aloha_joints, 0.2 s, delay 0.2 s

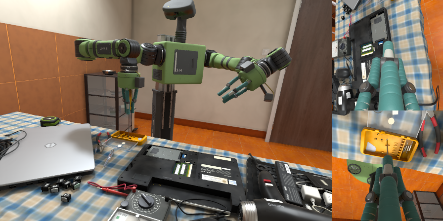R joints 63 90 -61 121 91 -92 31, 352 -395 135, 0 0 -100, 0 -100 0, 13. L joints 81 3 -64 43 -65 86 94, 546 -99 218, -29 -73 -62, -86 49 -17, 24. Torso joints 646. Camera 1033 -600 340, -85 46 -27, 46 89 6
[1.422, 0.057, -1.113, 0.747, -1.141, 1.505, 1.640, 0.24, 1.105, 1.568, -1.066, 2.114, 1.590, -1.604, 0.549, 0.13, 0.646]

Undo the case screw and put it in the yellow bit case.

[1.422, 0.058, -1.113, 0.748, -1.141, 1.505, 1.640, 0.24, 1.079, 1.587, -1.087, 2.121, 1.572, -1.557, 0.539, 0.00, 0.646]
